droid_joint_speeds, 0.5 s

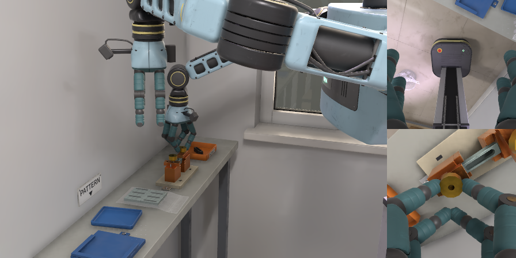R joints 48 81 -72 76 90 -65 -39, 402 -560 86, 0 0 -100, 84 54 0, 18, tips 18 -17 130, 19 17 131, -19 4 127, -19 -6 127. L joints 103 13 -88 78 -79 97 -23, 485 1 359, 0 0 -100, 0 -100 0, 112, tips 19 66 131, 19 -66 131, -19 -66 131, -19 66 131. Torso joints 788. Base. Camera 478 938 618, -8 -95 -30, -100 8 1

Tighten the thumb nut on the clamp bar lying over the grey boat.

[-0.13, 0.14, 0.04, 0.18, 0.03, 0.09, 2.25, 0.98, 0.000, 0.000, 0.000, 0.000, 0.000, 0.000, 0.000, 0.000, 0.000, 0.000, 0.000, 0.000, 0.00, 0.00, 0.00, 0.00, 0.00, 0.00, 0.00, 0.00, 0.000, 0.000, 0.000, 0.000, 0.000, 0.000, 0.000, 0.000, 0.000, 0.000, 0.000, 0.000, 0.000, 0.000, 0.000, 0.000]
